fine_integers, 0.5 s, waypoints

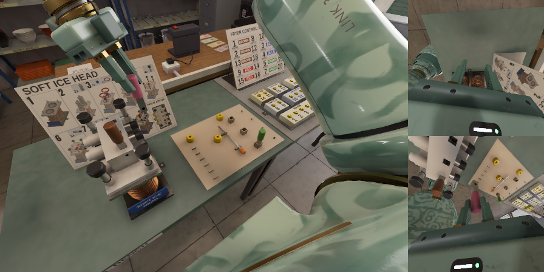R 489 -77 335, -27 -27 -92, 72 -70 0, 21. L 538 276 271, -1 -1 -100, 96 -27 -1, 41. Base. Camera 149 -42 518, 54 -35 -76, -54 -84 0
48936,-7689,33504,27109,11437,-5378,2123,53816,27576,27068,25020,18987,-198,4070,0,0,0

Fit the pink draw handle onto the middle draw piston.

48189,-525,32859,27177,11320,-5243,23,53806,27562,27077,25016,18983,-202,4070,1,-3,0
